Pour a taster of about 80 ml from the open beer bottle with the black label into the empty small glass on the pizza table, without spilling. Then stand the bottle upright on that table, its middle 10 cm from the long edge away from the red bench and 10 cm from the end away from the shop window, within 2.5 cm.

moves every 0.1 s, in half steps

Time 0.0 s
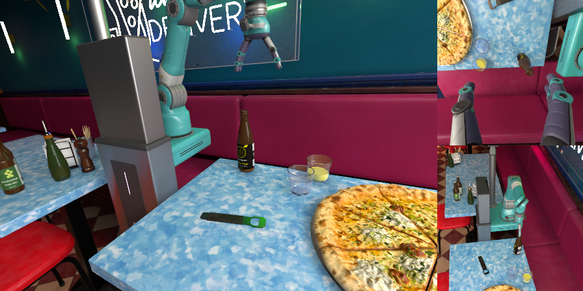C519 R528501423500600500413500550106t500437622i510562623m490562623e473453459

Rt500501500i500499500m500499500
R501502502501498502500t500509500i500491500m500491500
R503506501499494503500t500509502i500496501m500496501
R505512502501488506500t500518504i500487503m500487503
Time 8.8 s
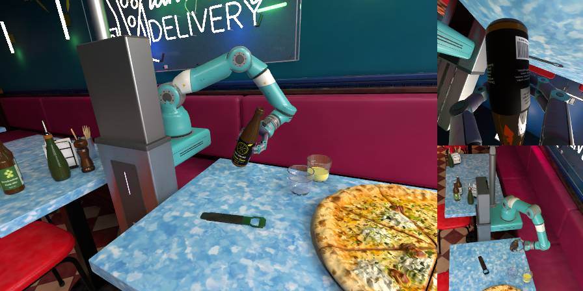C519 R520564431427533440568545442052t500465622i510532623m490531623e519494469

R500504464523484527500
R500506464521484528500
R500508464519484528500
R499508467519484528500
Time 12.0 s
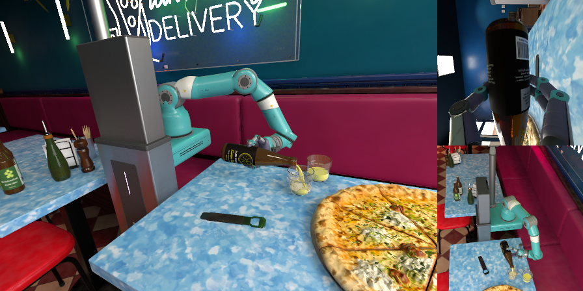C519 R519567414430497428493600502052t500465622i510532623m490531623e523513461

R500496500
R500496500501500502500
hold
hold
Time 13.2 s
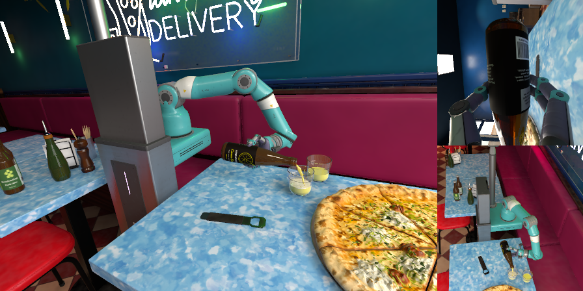C519 R519566413430497428492600503052t500465622i510532623m490531623e523513461

hold
hold
hold
hold
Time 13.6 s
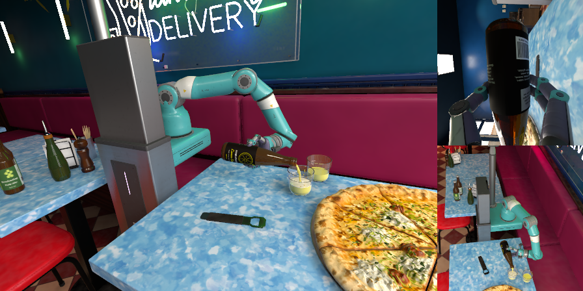C519 R519566413430497428492600503052t500465622i510532623m490531623e523513461

hold
hold
hold
hold
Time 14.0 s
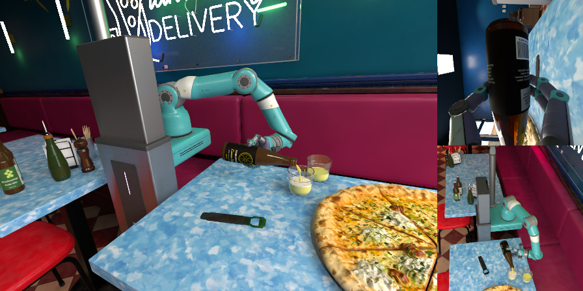C519 R519566413430497428492600503052t500465622i510532623m490531623e523513461

hold
hold
hold
R500500500498500496500
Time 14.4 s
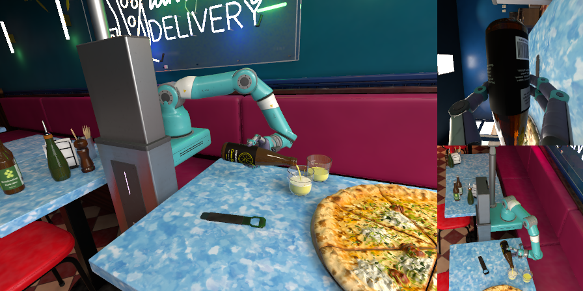C519 R519567413430497428493600503052t500465622i510532623m490531623e523513461

R500500500495500491500
R500498500494500483500
R498498501491500478500
R500496500488500472500
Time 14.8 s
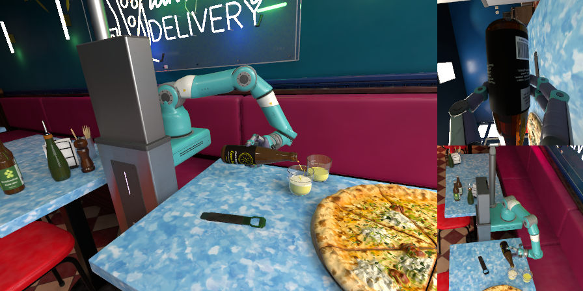C519 R519567413430502428506600497052t500465622i510532623m490531623e523511461

R497496499486500469500
R494496496487502466500
R488496490487502466500
R478490480485504467500
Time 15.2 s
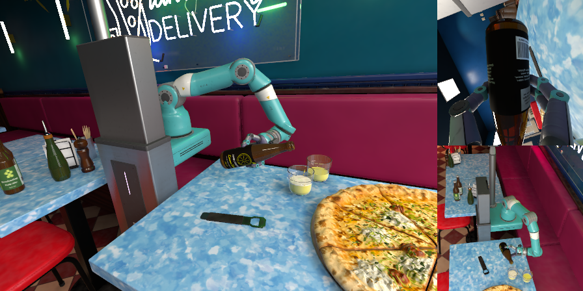C519 R518566412431511428527596489052t500465622i510532623m490531623e521505460

R467488470485506467500
R454486458485508467500
R445484449486510469500
R437484442486512471500
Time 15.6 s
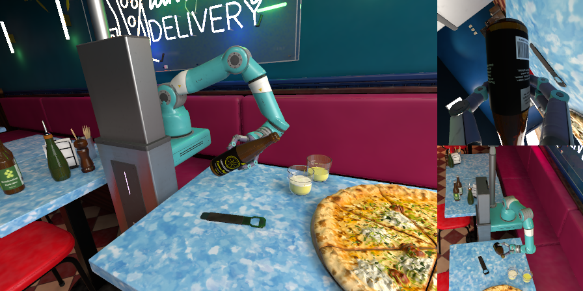C519 R507563402431521431550583475052t500465622i510532623m490531623e516495453

R433486438486512471500
R432488436486510471500
R430488437484510472500
R430490437482510473500
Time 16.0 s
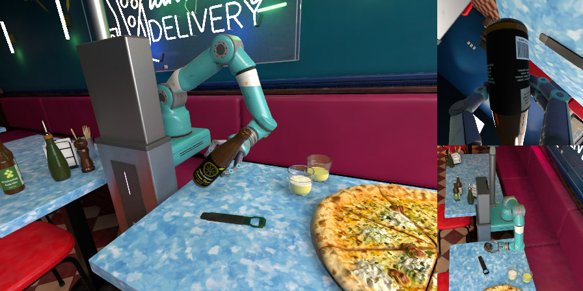C519 R493562390430527434562569463052t500465622i510532623m490531623e508487442

R430492437482510473500
R432494436482510473500
R432494436481510472500
R435496439479510472500
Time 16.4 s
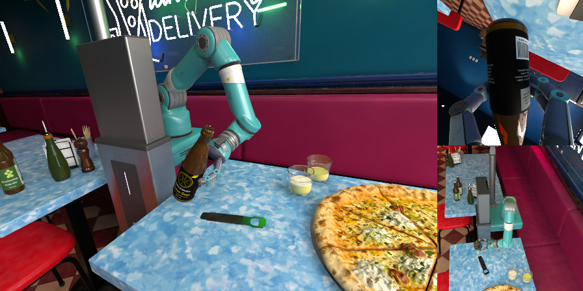C519 R477560375432534435572546448052t500465622i510532623m490531623e497482432

R437500442480510474500
R441504445479512472500
R444506448477512473500
R451508453476510474500
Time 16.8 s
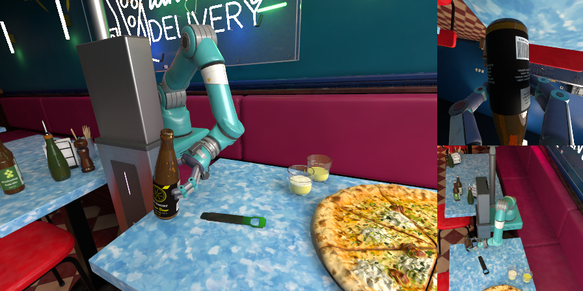C519 R464562363433537435574523436052t500465622i510532623m490531623e487481424

R456514457477510476500
R460524462479510477500
R465532466481508480500
R477534476487504488500
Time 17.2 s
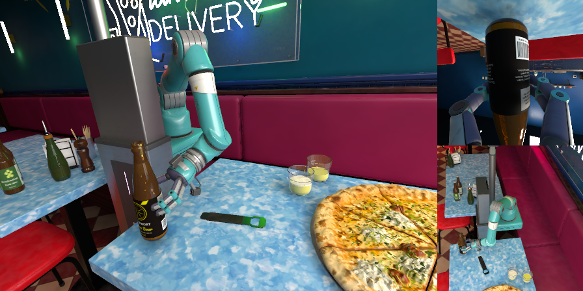C519 R456568356435538435571501430052t500465622i510532623m490531623e481485417

R487532488
R495522496
R497512499
hold
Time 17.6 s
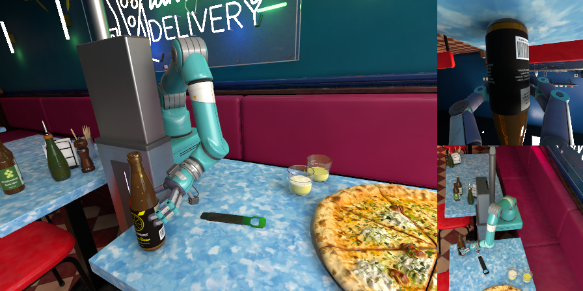C519 R454572355435538434571500430052t500465622i510532623m490531623e480490414

hold
hold
hold
hold
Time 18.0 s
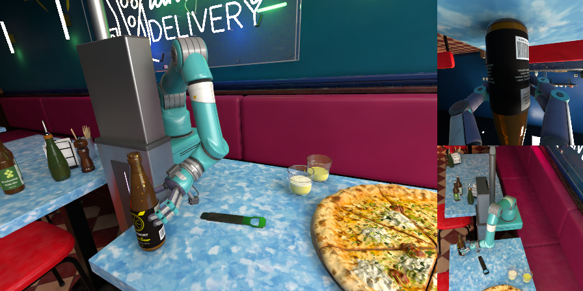C519 R454572355435538434571500430052t500465622i510532623m490531623e480490414

hold
hold
hold
hold
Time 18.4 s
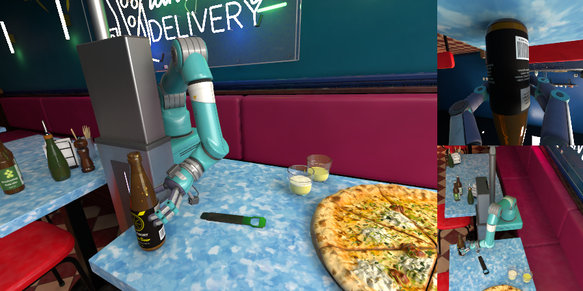C519 R454572355435538434571500430052t500465622i510532623m490531623e480490414

hold
hold
R501500502t500531491i500476494m500476494
Rt500511499i500492499m500492499
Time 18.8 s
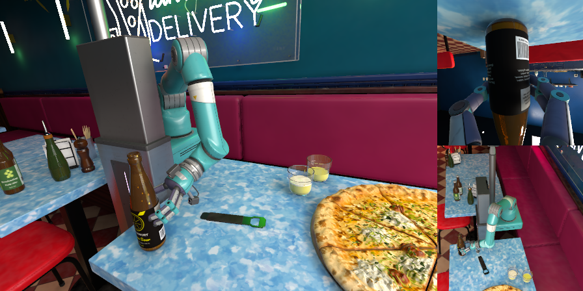C519 R455572355435538434571500430052t500465622i510532623m490531623e480490414

R500500500t500499500i500501500m500501500
Rt500498500i500502500m500502500
Rt500497500i500503500m500503500
Rt500497500i500504500m500504500
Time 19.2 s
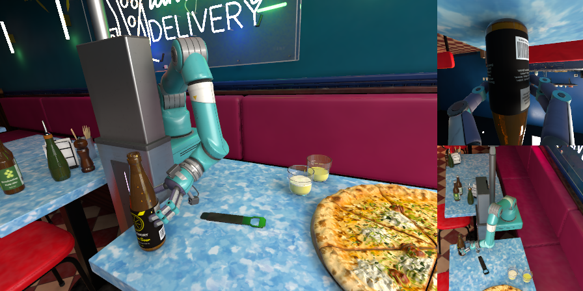C519 R455572355435538434571500430059t500461622i510535623m490534623e480490414

Rt500493500i500507500m500509500
Rt500496500m500507500
Rt500498500
hold
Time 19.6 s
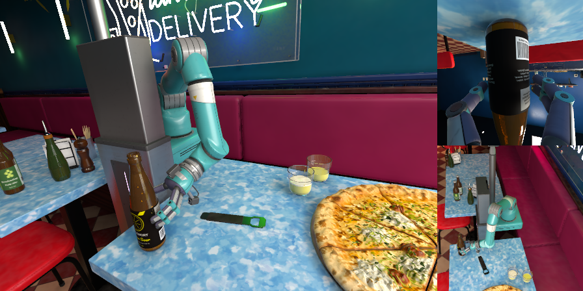C519 R455572355435538434571500430069t500457622i510541623m490541623e480490414

R501500502t500498500i500503500m500504500
R506496508t500489500i500511500m500512500
R514492515t500488500i500513500m500513500
R527482527i500510500
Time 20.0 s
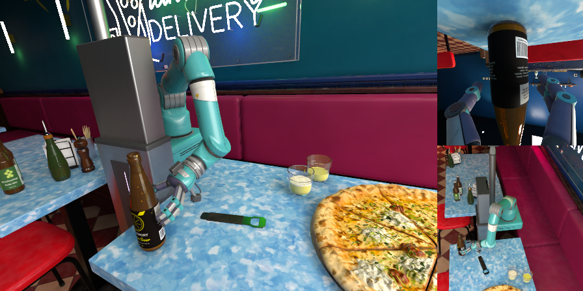C519 R457571357435537434571500430090t500447622i510551623m490552624e482489415

R539472536
R544460543
R542452544
R531460534
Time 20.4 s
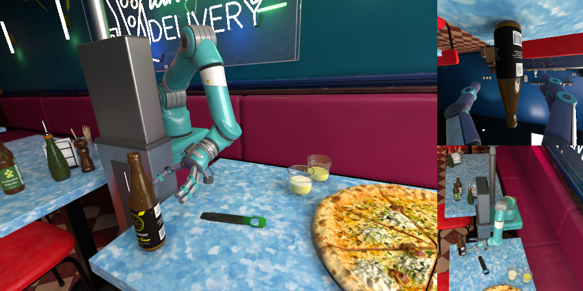C519 R466562366435538434571500430095t500445622i510554623m490554623e487481423

R519474520
R509486509
hold
hold
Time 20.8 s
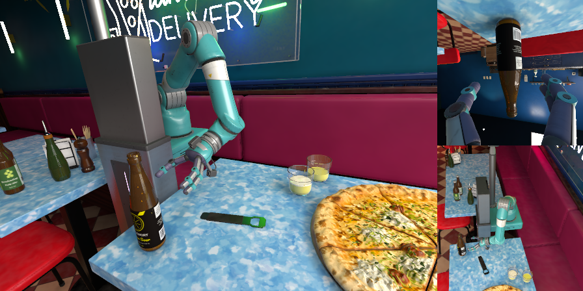C519 R467560368435538434571500430095t500445622i510554623m490554623e487478427

hold
hold
hold
hold
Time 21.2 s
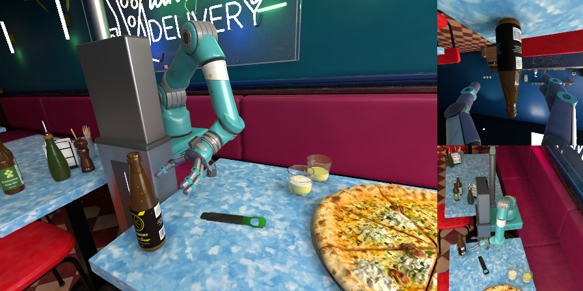C519 R467560368435538434571500430095t500445622i510554623m490554623e487478427

hold
hold
hold
hold
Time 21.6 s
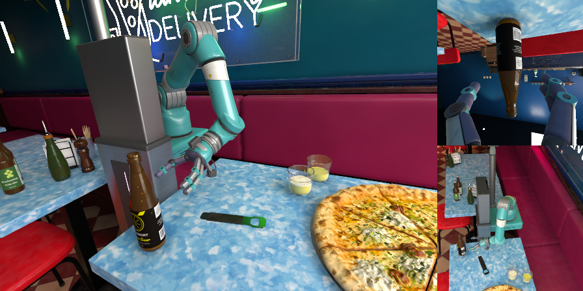C519 R467560368435538434571500430095t500445622i510554623m490554623e487478427

hold
hold
hold
hold
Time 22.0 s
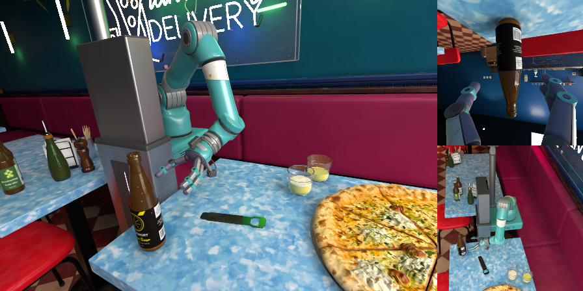C519 R467560368435538434571500430095t500445622i510554623m490554623e487478427

done
